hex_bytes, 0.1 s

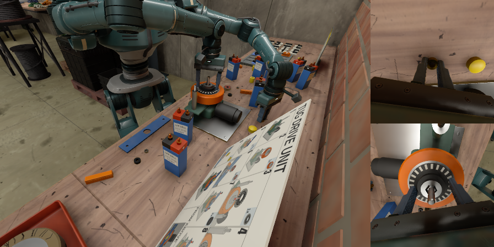R 96 326 642, 0 100 0, -96 0 29, 70. L 333 442 574, -1 100 -1, -80 -1 -60, 21. Base. Camera 1315, 1 64 77, 100 -1 0

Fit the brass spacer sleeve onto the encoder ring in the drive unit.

8008007D98008008005D88008007DA800800800FFF800800800
